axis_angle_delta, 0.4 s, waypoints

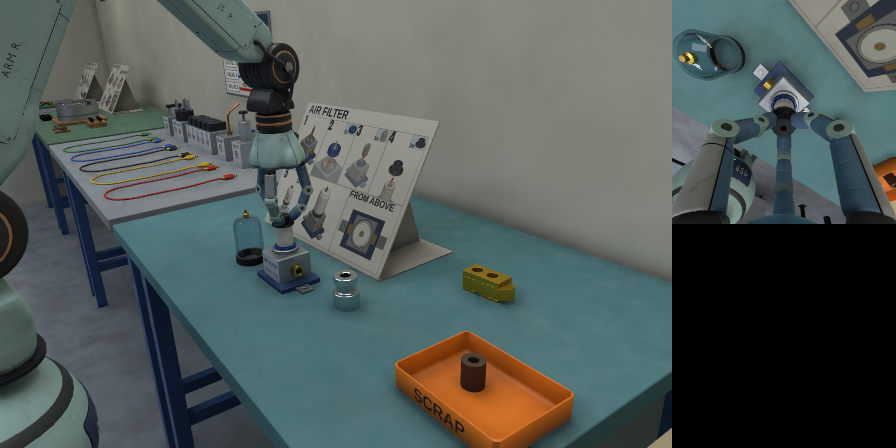R 416 97 127, 0 0 -100, 24 -97 -1, 19, tips 0 -18 146, 15 9 145, -15 9 146. Base. Camera 19 -712 439, 50 79 -35, 83 -55 -6

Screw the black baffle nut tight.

position: 0.1 0.0 0.0; rotation: 0.03 -0.03 -1.00 9.7; gripper: 0.4; thumb: 0.0 2.6 -1.5; index: -2.7 -1.8 -2.1; middle: 2.9 -2.1 -2.4
base: 0.0 0.0 0.0
